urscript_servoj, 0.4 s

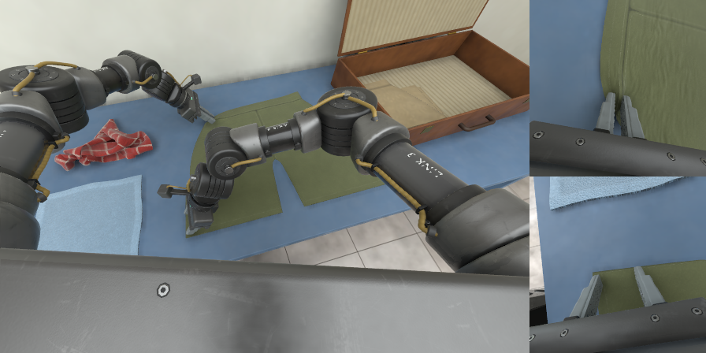R joints 75 -15 -104 93 -50 -13 82, 297 224 23, -16 47 -87, 95 32 0, 49. L joints 79 28 -103 50 -43 29 50, 694 235 18, 19 -55 -82, -95 -32 0, 10. Torso joints 686. Base. Head 3 60. Camera 116 3 605, 50 3 -87, 5 -100 0
servoj([1.3019, -0.2668, -1.8070, 1.6153, -0.8795, -0.2276, 1.4324]) # right
rq_move(141) # right
servoj([1.3739, 0.4965, -1.7975, 0.8811, -0.7509, 0.4983, 0.8770]) # left
rq_move(231) # left
set_torso([0.686])
set_base([0.000, 0.000, 0.0000])
set_head([0.0513, 1.0482])

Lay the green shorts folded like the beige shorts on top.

servoj([1.2928, -0.2670, -1.8140, 1.6061, -0.8727, -0.2293, 1.4215]) # right
servoj([1.3714, 0.4916, -1.8028, 0.8718, -0.7539, 0.5032, 0.8758]) # left
rq_move(242) # left
set_base([0.000, 0.000, 0.0002])
